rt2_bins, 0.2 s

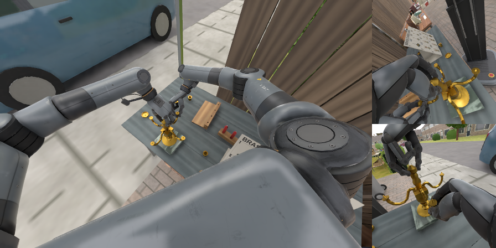R 512 -143 162, -68 18 -71, 24 97 1, 3, tips 17 37 123, 24 55 124, 6 59 123, -14 43 56. L 449 -54 239, 0 0 -100, 80 60 0, 21, tips 18 -28 124, 25 -66 124, 6 -66 124, -14 -43 56. Base. Head -23 59. Camera 113 -26 750, 47 -20 -86, -39 -92 0

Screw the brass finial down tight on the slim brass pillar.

0 128 128 128 128 128 128 255 128 128 128 128 128 128 128 128 128 128 128 128 128 128 128 128 128 95 239 128 128 128 128 128 128 128 128 128 128 128 128 128 128 128 128 128
